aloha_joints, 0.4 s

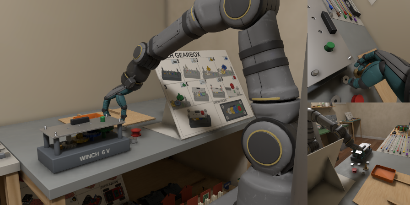R joints -1 9 0 107 23 31 -36, 523 54 70, -1 0 -100, 94 35 -1, 32, tips 13 17 105, 20 62 105, 5 62 105. Torso joints 387. Base. Camera -160 508 290, 73 -65 -20, -67 -75 -1
[-0.014, 0.156, 0.001, 1.860, 0.396, 0.549, -0.620, 0.39, 0.013, 0.017, 0.105, 0.020, 0.062, 0.105, 0.005, 0.062, 0.105, 0.387, 0.000, 0.000, 0.000]

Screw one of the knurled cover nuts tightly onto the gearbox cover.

[0.057, 0.215, 0.037, 1.903, 0.553, 0.490, -0.857, 0.40, 0.013, 0.017, 0.105, 0.020, 0.061, 0.106, 0.005, 0.062, 0.105, 0.387, 0.000, 0.000, 0.000]
